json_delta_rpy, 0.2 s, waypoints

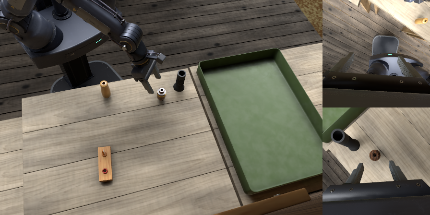R 570 70 99, 35 20 -92, 49 -87 0, 64. L 325 193 356, 0 0 -100, 0 -100 0, 110. Base. Camera 968 -289 904, -33 34 -88, 64 77 6

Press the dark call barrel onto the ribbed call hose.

{"right": {"position": {"x": 6.6, "y": 6.9, "z": -13.1}, "rotation": {"roll": 0.8, "pitch": -1.6, "yaw": 1.5}}, "left": {"position": {"x": 0.3, "y": -0.5, "z": -0.1}}, "base": {"forward": -0.3, "left": -0.4, "turn_left": 0.0}}
